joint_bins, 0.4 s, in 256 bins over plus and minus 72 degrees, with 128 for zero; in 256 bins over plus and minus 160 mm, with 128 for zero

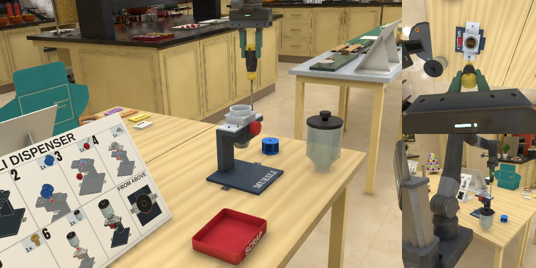R joints 4 30 72 0 78 -90, 567 -102 1121, 0 1 -100, 100 -7 0, 31. Torso joints 489. Base. Camera 281 1008 1325, 35 -86 -36, -93 -36 -6

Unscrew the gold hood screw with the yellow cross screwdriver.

128 128 128 129 128 36 1 128 128 128 128
